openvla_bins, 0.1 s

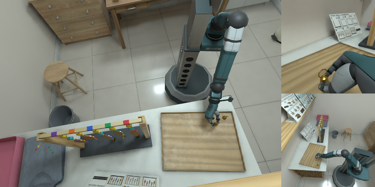R 474 190 995, 49 78 38, -82 57 -12, 9, tips 15 29 124, 15 60 126, 6 45 63. Base. Camera 1908, -10 -40 -91

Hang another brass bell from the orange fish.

128 128 128 128 128 128 0 128 128 128 128 128 128 128 128 128 124 128 128
